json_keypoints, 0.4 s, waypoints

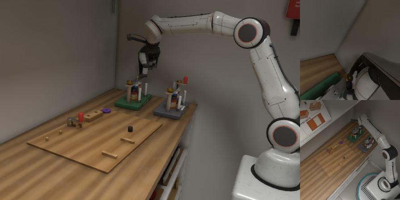R 741 -226 973, 1 1 -100, 56 -83 0, 11, tips 23 42 154, 25 87 156, 9 61 92, -14 58 82, -31 58 74. Base. Camera 168 930 1276, 39 -87 -31, -90 -43 9
{"arm": {"points": [740.0, -226.3, 1093.3, 732.2, -212.8, 973.3, 749.6, -238.5, 973.3], "thumb": [22.7, 41.8, 154.2], "index": [25.0, 87.3, 156.0], "middle": [9.2, 61.0, 91.8], "ring": [-13.7, 58.5, 81.9], "little": [-30.7, 58.4, 74.3]}, "base": [0.0, 0.0, 0.000]}

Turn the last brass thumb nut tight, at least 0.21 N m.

{"arm": {"points": [741.8, -224.3, 1094.5, 735.2, -209.0, 974.5, 748.0, -240.2, 974.6], "thumb": [24.0, 39.9, 154.2], "index": [25.0, 89.9, 156.0], "middle": [9.2, 61.1, 93.4], "ring": [-13.8, 58.3, 83.4], "little": [-30.6, 58.2, 75.8]}}
